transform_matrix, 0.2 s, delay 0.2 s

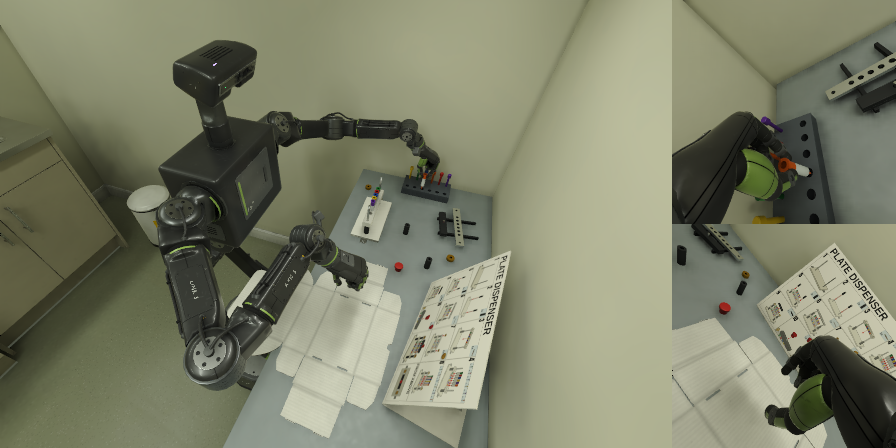R 414 -104 173, 0 0 -100, 94 33 0, 28, tips 15 17 124, 15 76 125, 6 43 74, -10 40 66, -21 39 59. L 546 543 106, 0 0 -100, -95 -32 0, 2, tips 15 -33 124, 16 -56 125, 7 -44 71, -10 -40 62, -21 -39 57. Base. Camera 525 -574 897, -22 66 -72, 95 32 1
right matrix: -0.335 0.942 -0.002 0.414 0.942 0.335 -0.001 -0.104 0.000 -0.002 -1.000 0.173; gripper: 0.028; thumb: 0.015 0.017 0.124; index: 0.015 0.076 0.125; middle: 0.006 0.043 0.074; ring: -0.010 0.040 0.066; little: -0.021 0.039 0.059
left matrix: 0.316 -0.949 -0.003 0.546 -0.949 -0.316 0.003 0.543 -0.004 0.002 -1.000 0.106; gripper: 0.002; thumb: 0.015 -0.033 0.124; index: 0.016 -0.056 0.125; middle: 0.007 -0.044 0.071; ring: -0.010 -0.040 0.062; little: -0.021 -0.039 0.057
base: 0.000 0.000 0.000

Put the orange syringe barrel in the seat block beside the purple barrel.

right matrix: -0.335 0.942 -0.002 0.414 0.942 0.335 0.000 -0.104 0.000 -0.002 -1.000 0.173; gripper: 0.027; thumb: 0.015 0.016 0.124; index: 0.015 0.077 0.125
left matrix: 0.200 -0.980 0.002 0.533 -0.980 -0.200 0.000 0.476 0.000 -0.002 -1.000 0.150; gripper: 0.000; thumb: 0.016 -0.042 0.122; index: 0.017 -0.048 0.122; middle: 0.007 -0.044 0.067; ring: -0.010 -0.040 0.058; little: -0.021 -0.039 0.053
